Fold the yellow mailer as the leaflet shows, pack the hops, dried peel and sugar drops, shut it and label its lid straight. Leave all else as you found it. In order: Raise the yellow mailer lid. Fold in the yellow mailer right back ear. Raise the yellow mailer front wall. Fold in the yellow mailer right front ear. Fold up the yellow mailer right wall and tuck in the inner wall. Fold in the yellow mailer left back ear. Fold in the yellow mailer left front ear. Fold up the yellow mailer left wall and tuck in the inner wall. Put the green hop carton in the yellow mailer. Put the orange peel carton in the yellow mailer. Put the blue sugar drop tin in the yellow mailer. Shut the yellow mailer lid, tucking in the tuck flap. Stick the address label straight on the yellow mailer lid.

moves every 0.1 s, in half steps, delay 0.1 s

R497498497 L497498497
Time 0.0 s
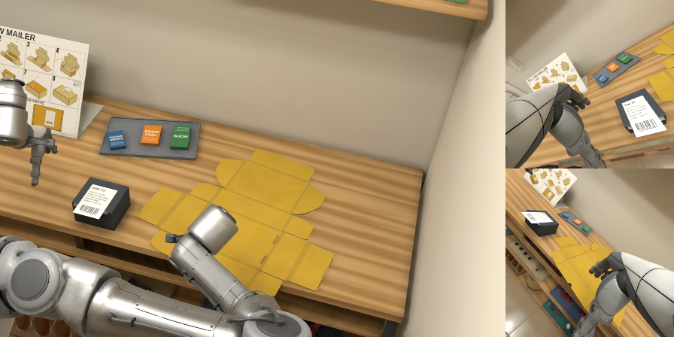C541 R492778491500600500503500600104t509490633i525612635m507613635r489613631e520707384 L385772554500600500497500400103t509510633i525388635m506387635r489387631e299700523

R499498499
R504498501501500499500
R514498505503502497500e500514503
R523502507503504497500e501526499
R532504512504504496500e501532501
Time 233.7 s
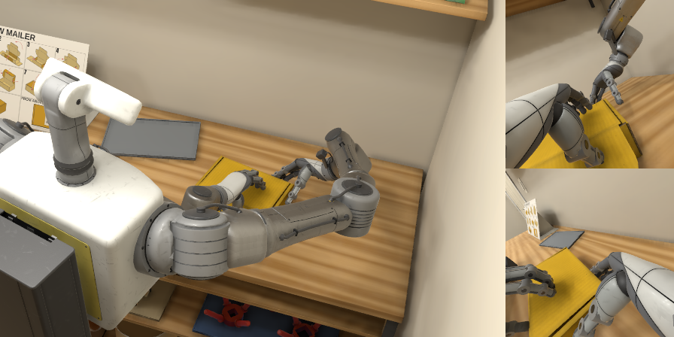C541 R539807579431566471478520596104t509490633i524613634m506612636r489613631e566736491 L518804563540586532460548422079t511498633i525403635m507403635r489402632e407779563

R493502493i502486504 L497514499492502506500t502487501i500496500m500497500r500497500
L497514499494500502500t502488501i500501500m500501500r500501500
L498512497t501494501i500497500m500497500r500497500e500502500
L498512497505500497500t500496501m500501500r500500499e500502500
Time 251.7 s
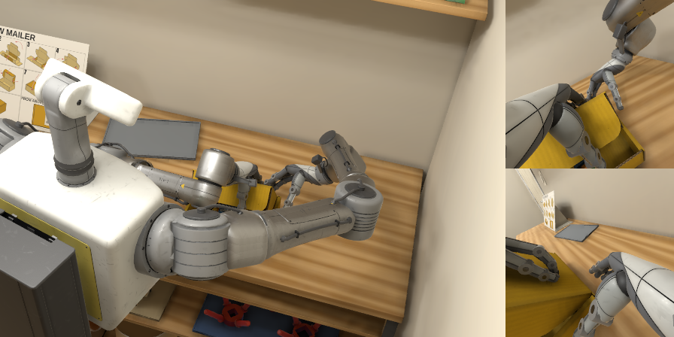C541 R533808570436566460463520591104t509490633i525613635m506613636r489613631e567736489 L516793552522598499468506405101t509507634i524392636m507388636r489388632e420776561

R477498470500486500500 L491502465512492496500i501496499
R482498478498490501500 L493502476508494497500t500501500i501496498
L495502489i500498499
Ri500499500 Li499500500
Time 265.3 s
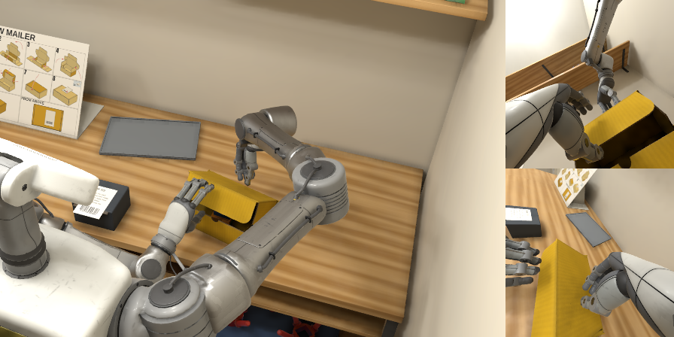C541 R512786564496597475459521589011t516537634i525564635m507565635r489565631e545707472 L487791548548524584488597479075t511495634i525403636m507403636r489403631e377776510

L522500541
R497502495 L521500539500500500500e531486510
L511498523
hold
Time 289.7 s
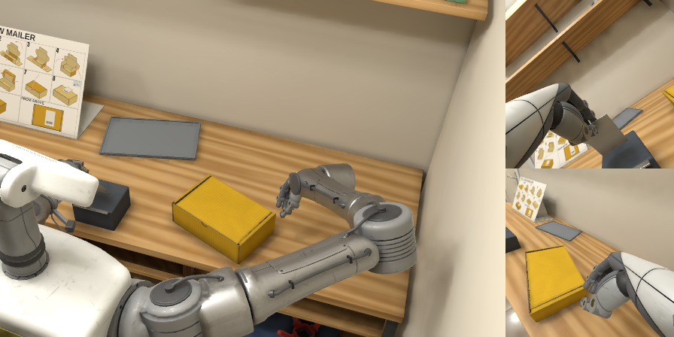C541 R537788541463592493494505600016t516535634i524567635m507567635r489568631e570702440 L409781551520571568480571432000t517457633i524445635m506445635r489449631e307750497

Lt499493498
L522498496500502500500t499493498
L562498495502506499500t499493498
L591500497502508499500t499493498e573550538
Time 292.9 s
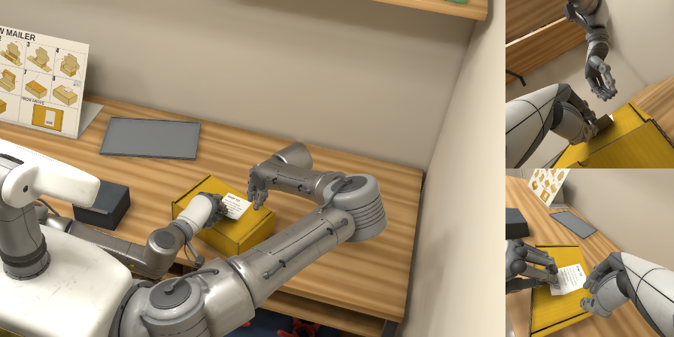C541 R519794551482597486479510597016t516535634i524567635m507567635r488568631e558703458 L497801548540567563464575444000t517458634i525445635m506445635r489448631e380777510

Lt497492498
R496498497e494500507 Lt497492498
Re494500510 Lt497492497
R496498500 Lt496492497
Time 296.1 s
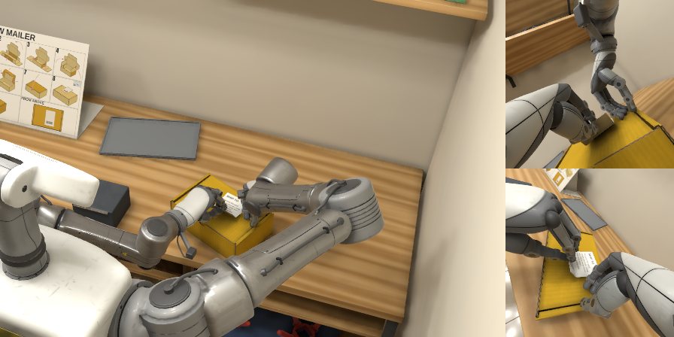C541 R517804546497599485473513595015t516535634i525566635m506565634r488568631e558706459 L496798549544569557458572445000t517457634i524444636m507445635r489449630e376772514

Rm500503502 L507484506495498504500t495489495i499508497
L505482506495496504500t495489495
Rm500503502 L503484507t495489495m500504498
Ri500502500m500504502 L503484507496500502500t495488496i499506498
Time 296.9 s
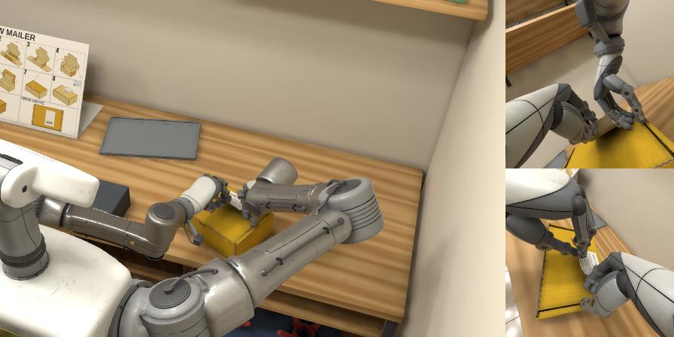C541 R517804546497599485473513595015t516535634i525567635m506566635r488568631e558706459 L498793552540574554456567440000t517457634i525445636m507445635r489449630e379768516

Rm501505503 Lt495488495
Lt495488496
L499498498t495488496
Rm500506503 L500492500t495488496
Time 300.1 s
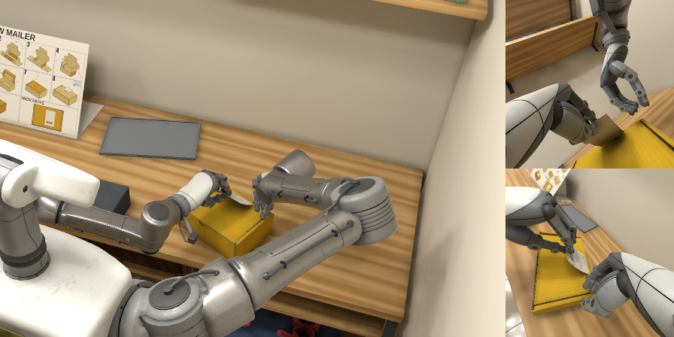C541 R524795544489598486479512597016t516534634i525566635m506567636r488568631e562700453 L498789553547567557457574449000t517457634i525445635m507445636r489449630e376768517

L487522486t495489496e495508494
L489520485t495489496
L493512490t495489496
Lt495489496
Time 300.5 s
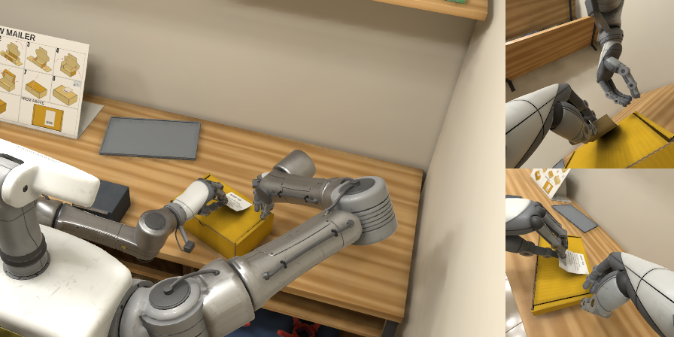C541 R524795544489598485479512597016t516534634i525566635m506567636r488568631e562700453 L496794550547567557457574449000t517457634i525445635m507445635r489449630e374770516

L497498499t495489496i499506498
Lt495489496
Lt495489496
Lt495489496
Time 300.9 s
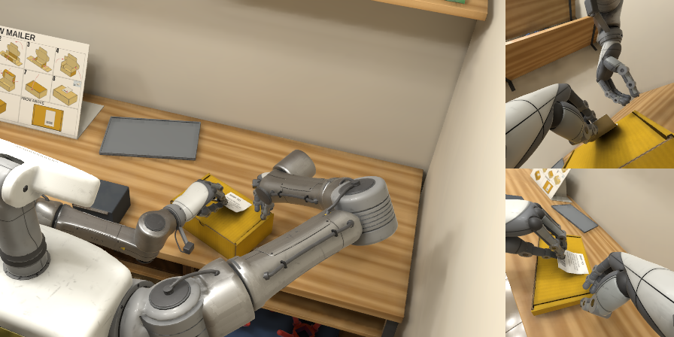C541 R524795544489598485479512597016t516534634i525566635m506567636r488568631e562700453 L496795550547567557457574449000t517457634i525445635m507445635r489449630e374770515

L496498497500502500500t495489496
L492498493500504500500t495489496
R492498506e488498517 L490502489t495489496
R480500518500502500500 L490510489t495489496
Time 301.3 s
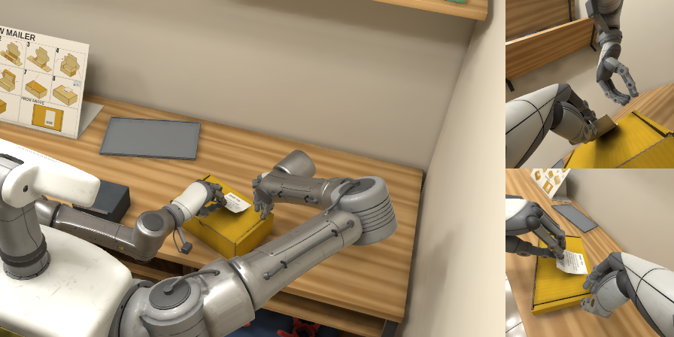C541 R524795544489598485479512597016t516534634i525566635m506567636r488568631e562700453 L495795550548567557456574449000t517457634i525445635m507445635r489449630e373770515

R472500529498504501500 L492516493t495489496
R470502530 L495520494t495489496
R471502532501504502500 L495518494t495489496
R472502529 L495518494t495489496
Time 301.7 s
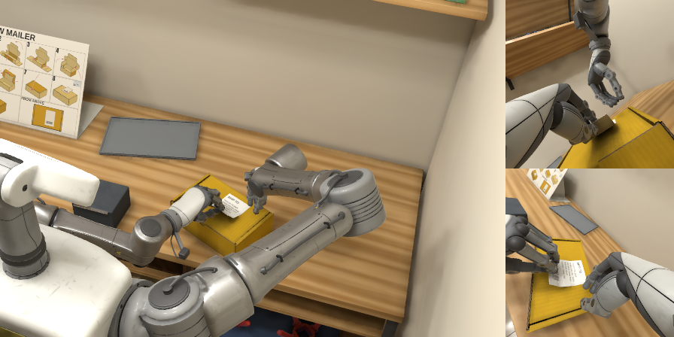C541 R518796551488598485480513597016t516534634i525566635m506567636r488568631e557701459 L494798548548567556456574449000t517457634i525445635m507445635r489449630e372772514

R477500522 L496514495t495489496
R487498510500502500500 Lt495489496
L499500498t495489496
Lt495489496
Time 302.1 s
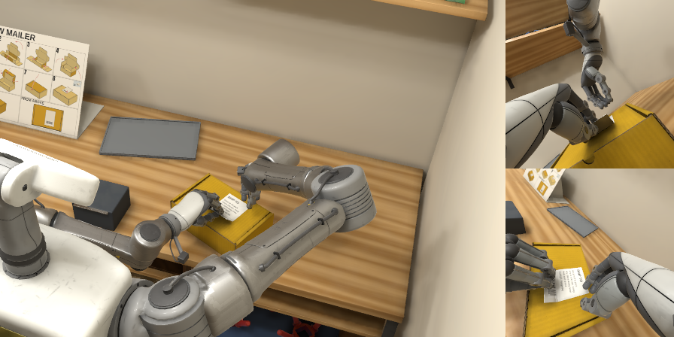C541 R515796555487598485482513598016t516534634i525566635m506567636r488568631e554703463 L494801548548567556456574449000t517457634i525445635m507445635r489448630e371773513

Lt495489496
Lt495489496
Lt495489496
R501500497 Lt495489496
Lt495489496
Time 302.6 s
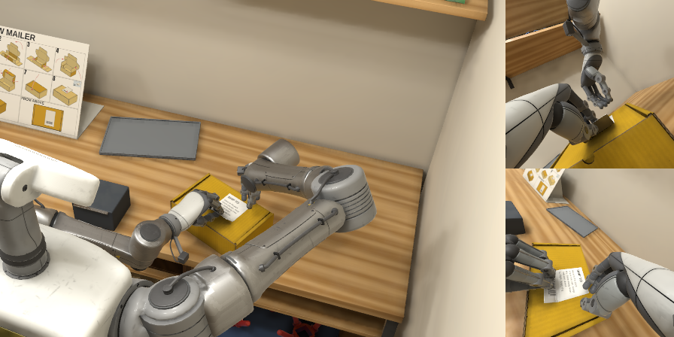C541 R515796555487598485482513598016t516534634i525566635m506567636r488568631e554703463 L494801548548567556456574449000t517457634i525445635m507445635r489448631e371773513

Lt495489496
Lt495489496
Lt495489496
R495498498 L499498498500502500500t495489496
R481506507502500495500 L497498499500506500500t495489496e496490511
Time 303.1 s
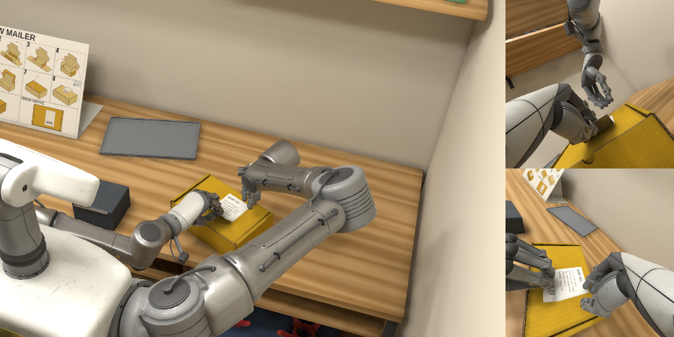C541 R515796555487598485482513598016t516534634i525566635m506567636r488568631e554703463 L494801548548567556456574449000t517457634i525445635m507445635r489448631e371773513

R464514517502498490500 L496498500500508500500t495489496e493486512
R456518523500498487500 Lt495489496
R457518522499498489500 Lt495489496
R472520511501498493500 Lt495489496
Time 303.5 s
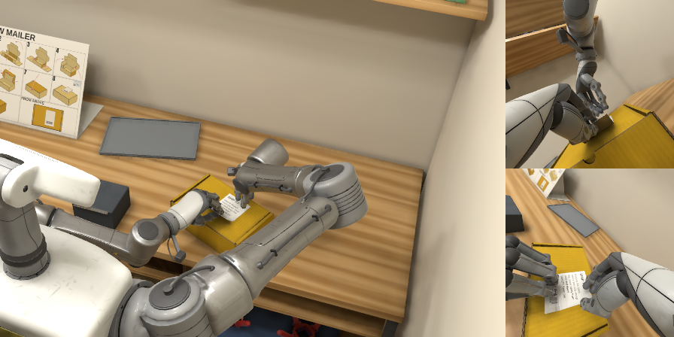C541 R510799558492599485482513597016t516534634i525566635m506567635r488568631e550705468 L494801548550567554454574451000t517457634i525445635m507445635r489448631e370772514

R490522502501500497500e485518514 Lt495489496
R498522496e489514510 Lt495489496
R498520496 Lt496492497i499505498m499504498
R500514496i500501500 L502496499t499497499i500502499m500501499
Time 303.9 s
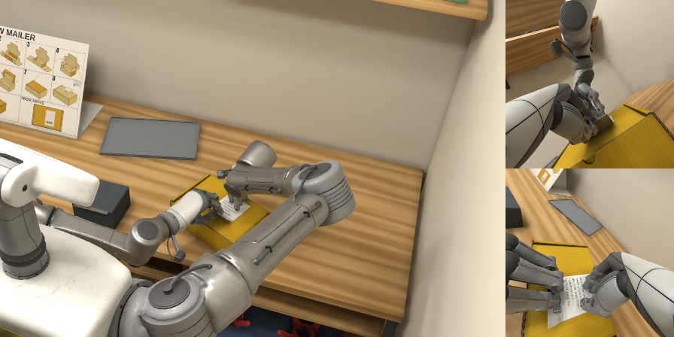C541 R506804560495599485482514597015t516534634i525566635m506566635r488568631e546708471 L493801548550567554454574451000t517457634i525445635m507445635r489448631e370772514

L503494501t500501500i500499500m500499500
L504494503r500499500
Ri500503501m500503502 L502494499
Rm500504502 L487496482500494500500
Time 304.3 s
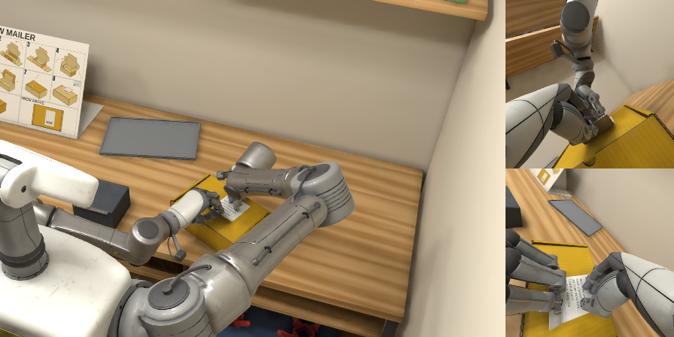C541 R506804561495599486482513597014t516534634i525565635m506565634r488568631e546708471 L494800548550567554454574451000t517459634i526444636m507444635r489448630e371771514

Ri500504501 L471498463500490500500t500501500i500498500m500498500r500498500
Ri500505502m501506503 L463500451502490499500t500502499i500494500m500494500r500494500e480520481
Ri501508503m501507504 L460504448t499507499i500488501m500489500r500492500e474516483
Ri501510503m501508504 L460510448500498500500t499508499i500491500r500488501e470516483
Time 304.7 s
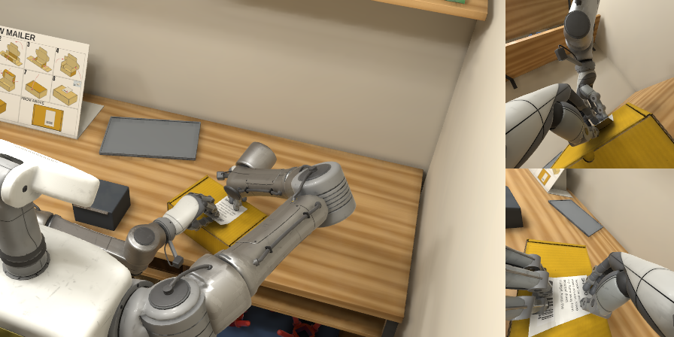C541 R506804560495599486482513597011t516534634i524561633m506563633r489567631e546708471 L490801543548567557457574449003t516462635i525442635m507442635r489446630e368775512

Ri501511503m500508504 L462516452t499509499r500490501e471518481
R501510497i501511503m500508504 L478528468t499507500e485518483
Rm500508504 L498540486t499507501i499500500e502516486
Ri502510503m500509504 L507550492t498511503e511516486
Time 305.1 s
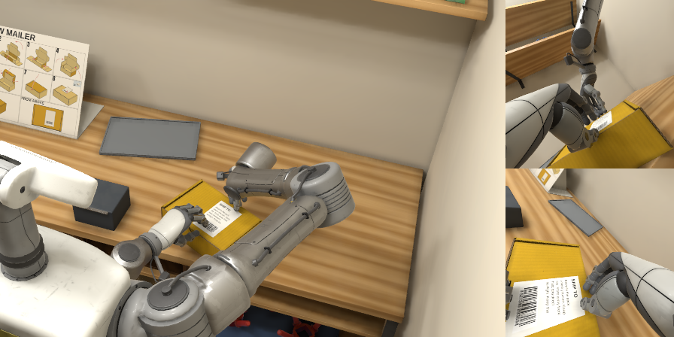C541 R506804560496599486482513597014t516535634i524564635m507565635r489567631e546708471 L483803534547566558458575449013t517462631i525433635m507433635r489433631e363778508

Ri502510502 L512556497t496519505m499500500e516518486
Ri502510502 L519556502t495527508e521516488
R498514496 L521552512t494532510
R491516486i501505501 L513542514t500501502
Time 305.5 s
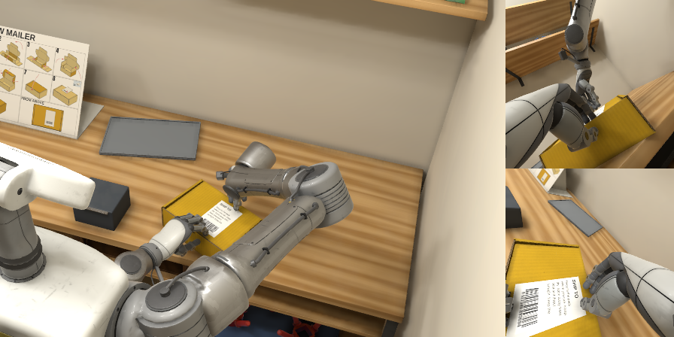C541 R506804560496599486482513598018t516535634i525570636m506568636r489567631e546709472 L484810532548565558459576449024t515470633i524431636m506428636r489433631e365781506

R482516475 Lt501491500i501503500m500507500
R477516471i500500501m501504502 Lt502488499i501504500
R478518468i500498500m501503501 Li501505499m501510499
R478518468i500496499m501502500 Li501506499m500511499r499502500
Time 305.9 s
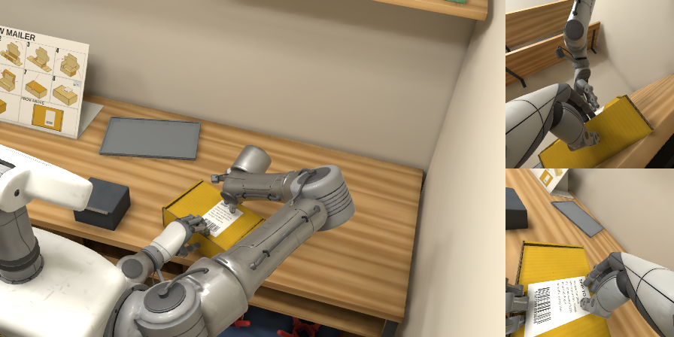C541 R503803556496599487482512598021t516534634i526574637m506571637r489567631e547709470 L484810532549563560460577451024t515469635i524430636m506427636r489431632e366781505

R480518467i500496499m501501501 Lm500512499
R481516469i500496499m500500501 Lt500499500i501507500m500513499
R479514470 Lm500513499r500502499
R479512470i499498499m500501502 Lm500514498
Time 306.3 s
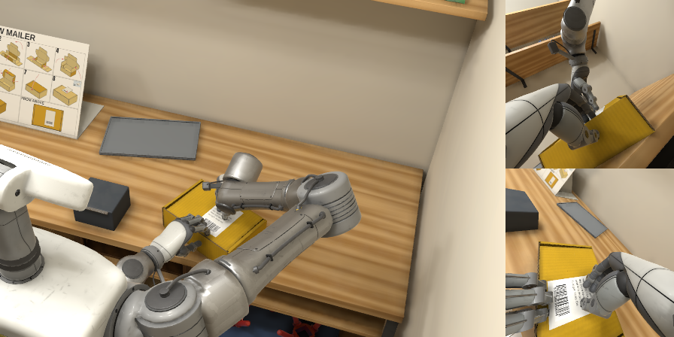C541 R498804550496599487482512598018t516534634i525569636m507569635r489567631e550711468 L484810532549563560460578451020t516466634i525431635m507428636r488432632e366782505

R479512470i499498499 Li500506499m500514498r500500499
R481510469m500502502e504502498 Lm499515497r500499500
R483510473 Li500506498
R490510483i500501500 Lm499516497
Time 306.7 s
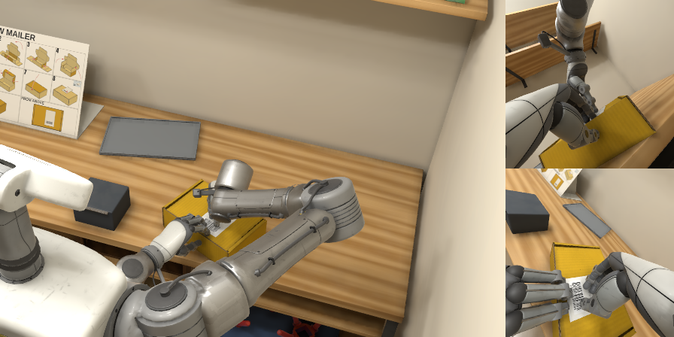C541 R493804544496599486482513598016t516534634i525566635m506566635r489567631e552712466 L484810533549563560461578451018t516466634i525433636m507430636r488433631e366781505

hold
Rm501503502 Li500506499m500517497
Lm500517496
L510540511
L509532509m499518496
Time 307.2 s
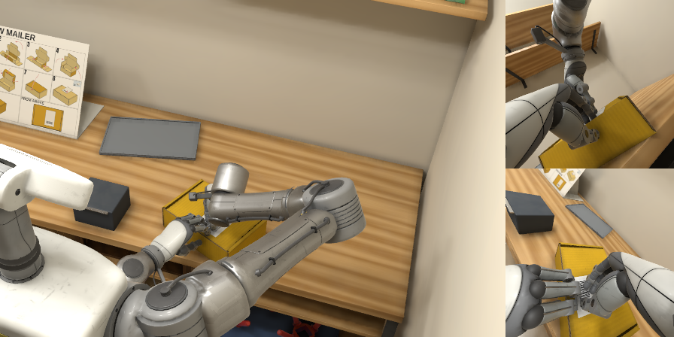C541 R491804542496599486482513598016t516534634i525567635m507566635r489567631e552712466 L484810533549563561460578451018t516466634i525433636m507430636r488433631e366781505

Rm500504502 L508522507m499518495
L504514505m499518495
L500506500
Ri500500501m500507503 L498498496
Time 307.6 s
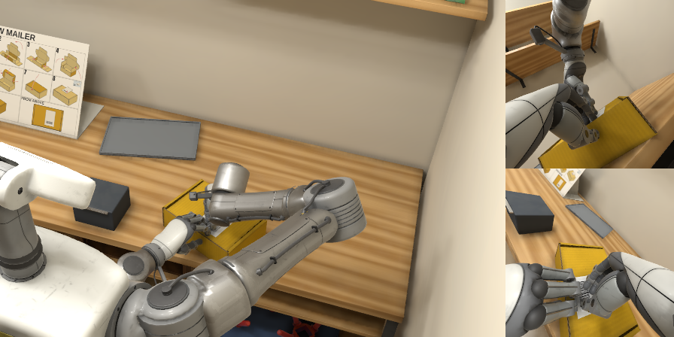C541 R491805542496599486482513597015t516534634i525567635m507564634r489567631e552712466 L485809533548564559459576450015t516466634i525436635m506433636r488433631e365781505

L494492492i499502499
Rm500508503 L486492480i499500499m500513494e490498502
Rm500508503 L477498471i500496501m500508495e483502497
Ri501502500m500509503 L474504468i500495501m500505496e480506492
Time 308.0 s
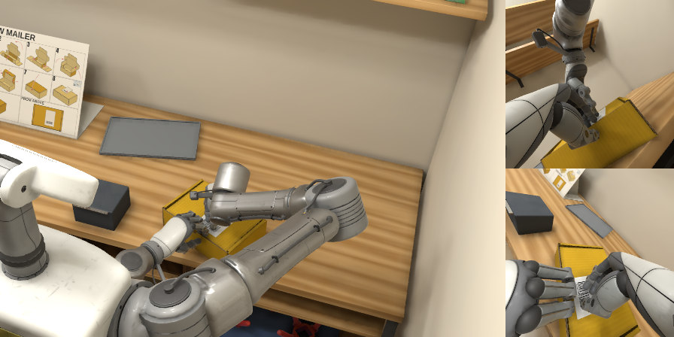C541 R491804542495599486482513597014t516534634i525566635m506565634r489567631e552712465 L484807531547566558458575449009t516466634i524438634m506441635r488433631e364781506

L474510468m499504496e482508486
Ri501503501m500509504 L483524477i500498500m499505495e490510487
Ri500503501 L493536490m499507495e498510487
Rm500509504 L503542505m499510494e509510491
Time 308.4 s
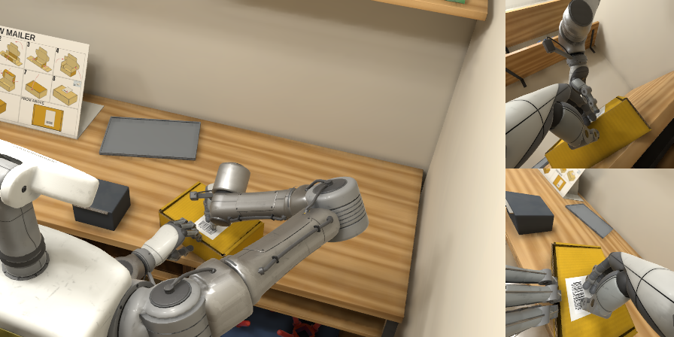C541 R492804542495599486482513597015t516534634i525566635m506566634r489567631e552712465 L479809526548566558458575449016t516466634i524433635m507433636r488433631e360782504

L511546515e515508495
R505510502m501508504 L517544523i500506499m499518493e520504500
R507510506i500499500 L520542528i500509499m500521493e521500503
R511510508 L523542534i500509499m500522493e522500505
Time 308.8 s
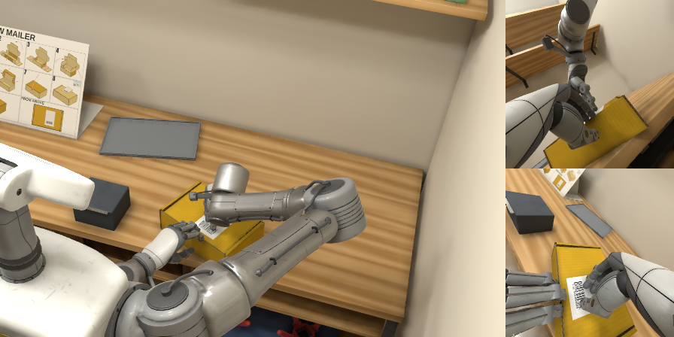C541 R492804542496599486482513598017t516534634i525568636m506568635r489567631e552712465 L480810527549563560460577451023t516466634i524427636m506425636r488433631e362783503

R511512510 L527544538i500508500m500521493e525500506
R511514510 L525544539491498509500i500509500e525500506
R510512506m501505502 L524544537m499524492
R509512505 L524546537i500509500m499523492
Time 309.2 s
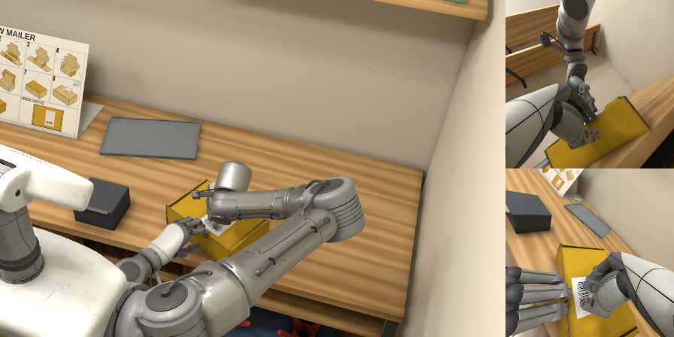C541 R493804543496599486482513598017t516535634i525567636m507569636r489567631e552711466 L484810530550563560460578452020t516466634i525431635m506428636r488433631e365782505

R510514506m500503502 L526550541m499522492
R513514509m500501501 L525552543i500505500m500520492
R513514509 L522552543m500520491
R503506505498500501500m500500501 L504506505498500501500m500520491
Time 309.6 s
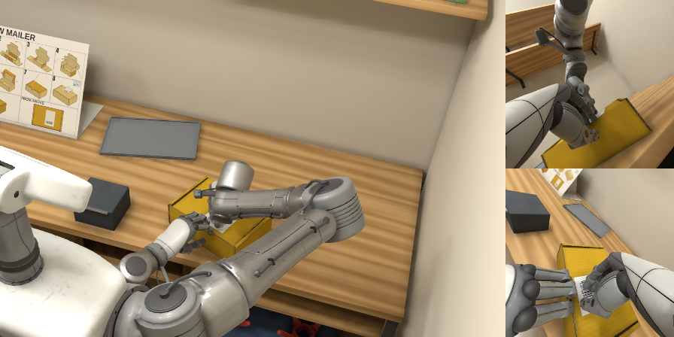C541 R494804544496599486482513598018t516534634i525567636m507571637r489567631e552711466 L487809534550562560461578451015t516466634i525436635m506433636r488433631e368781506

Rm500499501
Rm500500501 Li499502499
L498510496i500498500
Lm499516491
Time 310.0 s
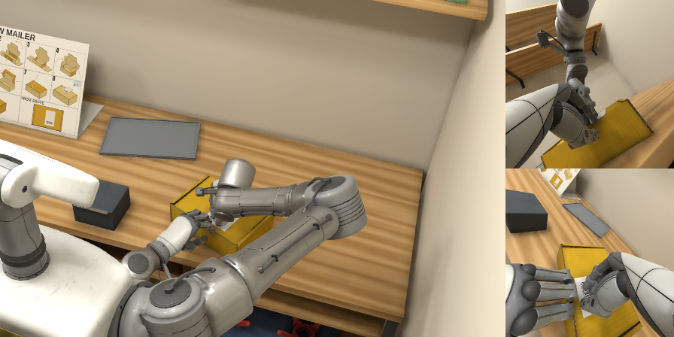C541 R495804546496599486482513597015t516534634i525566636m507565635r489567631e552711466 L488808535551562560461579452011t516466634i525439635m507436636r488433631e367781506

R500502496500500500500 Li500496501
Rm500503501 Lm499515491
Lt500499500i500495501r500501500
Rm500503501 L498498496t500501500i500494502m498513492r501500500
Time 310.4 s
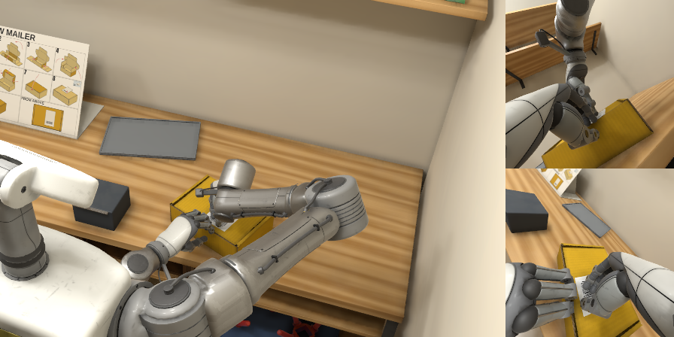C541 R495804545496599486482513598016t516534634i525567636m507567636r489567631e552711465 L488808535551562560461578452012t516466634i525438634m508437635r488433631e367781505

L498482496t500501500i500495501m498512493e500490509
L499468498t500501500i500498500m498508495e500486513
L496462497t500499500i500501499m499503498e497486512
L475460485495498504500t500502500i500498500m500486506r499497500e481490507
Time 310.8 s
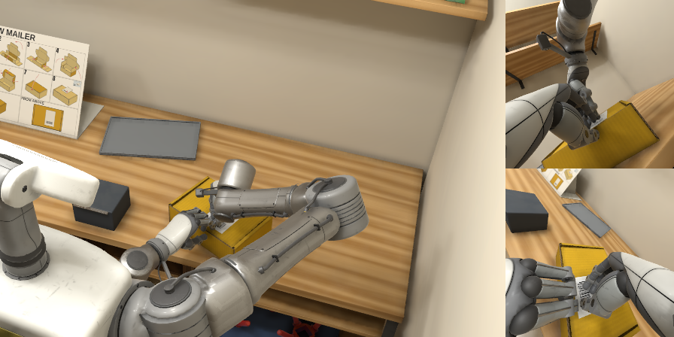C541 R495804545496599486482513598016t516534634i525567636m507566635r489567631e552711465 L488805535550563559460578451010t516466634i525432636m506448628r489433631e367780507

L446460470490494507500t500500499i500501500m501486507r499499500e459492502
R498494496 L424466476487492510500t499504500i500497500m501484506r500496500e443488501
R497484495 L415474494487492510500t500501500i500501500m501494502r500500501e436480504
R491484486500496500500m500502500 L412478511487492510500t499504500i500496500m500494501r500497500e431472508
